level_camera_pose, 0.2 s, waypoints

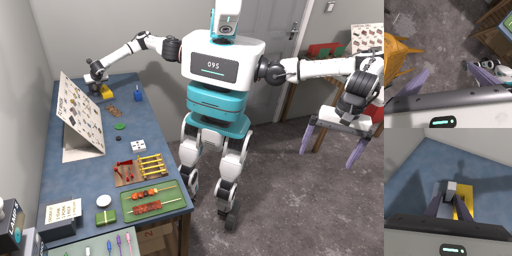R -574 803 1425, -35 79 51, 83 1 56, 43. L 450 547 594, 0 100 0, -91 0 42, 128. Base. Camera 871, 3 60 80, 100 -5 0
R357701606465579551583501556043 L613637398500600500409500542128 B500500500

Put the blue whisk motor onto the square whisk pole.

R357681606465579550582500557043
